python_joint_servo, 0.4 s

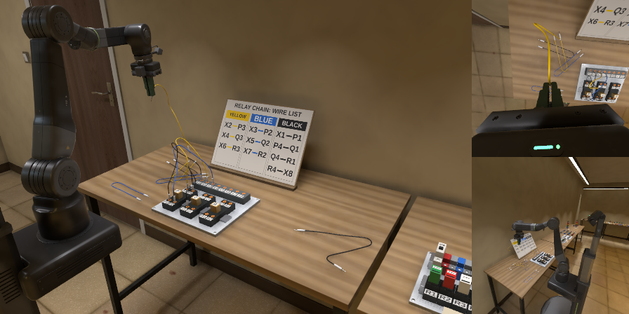R joints -20 24 68 -1 83 10, 562 106 363, 9 1 -100, 17 -99 0, 5. Torso joints 473. Base. Camera -372 -1022 677, 73 56 -39, 59 -80 -5
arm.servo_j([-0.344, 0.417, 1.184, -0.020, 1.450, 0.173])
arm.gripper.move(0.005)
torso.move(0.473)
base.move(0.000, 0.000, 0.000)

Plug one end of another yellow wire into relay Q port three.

arm.servo_j([-0.344, 0.417, 1.184, -0.018, 1.451, 0.174])
arm.gripper.move(0.000)
